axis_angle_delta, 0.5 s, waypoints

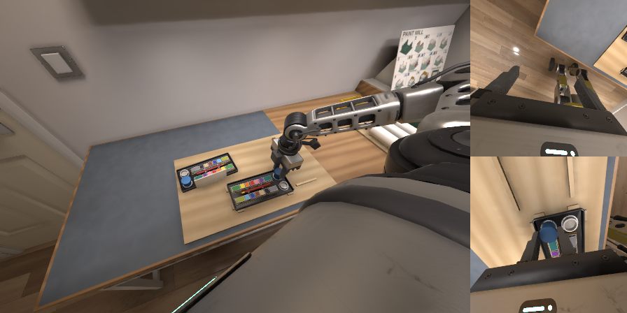R 287 -367 54, 0 0 -100, -96 26 0, 34. L 300 300 321, 0 0 -100, 0 -100 0, 110. Base. Head -34 50. Camera 104 -43 534, 53 -36 -77, -56 -83 0

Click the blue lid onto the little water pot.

right position: 0.0 0.0 -0.6; rotation: -0.05 -0.14 0.99 0.5; gripper: 2.4
left position: -0.1 0.1 -0.1
base: 0.0 0.0 0.0
